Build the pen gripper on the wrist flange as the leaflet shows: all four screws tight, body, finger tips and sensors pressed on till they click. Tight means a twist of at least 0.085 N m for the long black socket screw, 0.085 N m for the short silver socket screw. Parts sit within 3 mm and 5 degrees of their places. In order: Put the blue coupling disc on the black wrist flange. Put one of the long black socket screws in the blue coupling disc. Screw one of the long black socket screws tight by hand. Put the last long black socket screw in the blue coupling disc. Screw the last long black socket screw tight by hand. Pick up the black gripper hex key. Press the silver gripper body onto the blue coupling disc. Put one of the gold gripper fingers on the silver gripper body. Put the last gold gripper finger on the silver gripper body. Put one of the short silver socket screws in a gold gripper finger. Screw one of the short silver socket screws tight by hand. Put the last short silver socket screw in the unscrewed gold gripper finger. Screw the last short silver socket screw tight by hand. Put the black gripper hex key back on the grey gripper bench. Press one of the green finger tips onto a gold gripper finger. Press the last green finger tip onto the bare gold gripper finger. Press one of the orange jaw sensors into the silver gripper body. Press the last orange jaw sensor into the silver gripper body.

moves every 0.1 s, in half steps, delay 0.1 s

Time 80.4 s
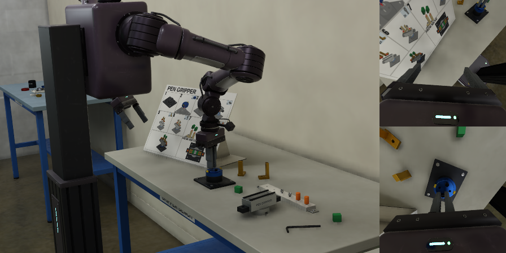C514 R509649717500600500440500420009e535555653 L442625793553582478463500407110e401493797

R498498498500606500500e500498504
R498498498500606502500e500498504
R498498498500606500500e500498504
R498498498500606500500
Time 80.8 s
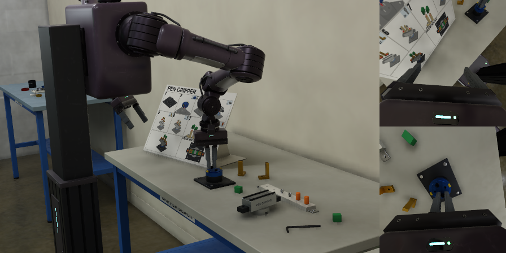C514 R509649717500600500400500499009e535554653 L442625793553582478463500407110e401493797

R500498498500606500500e495520493
R500498498500598500515
R500498498500562500509
hold
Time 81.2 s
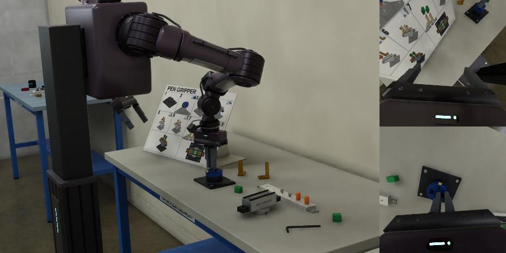C514 R509649717500600500423500564009e534558652 L442625793553582478463500407110e401493797

hold
R498500496502500500500
hold
R498498498500492500500
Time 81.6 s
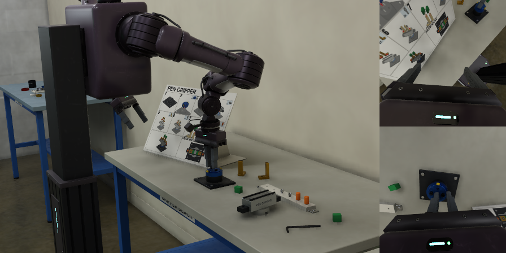C514 R509649717500600500436500577018e534559651 L442625793553582478463500407110e401493797

R498498498500454500500
R498500498500414500500e507474515
R498500498500398500500
R500498498500394500500
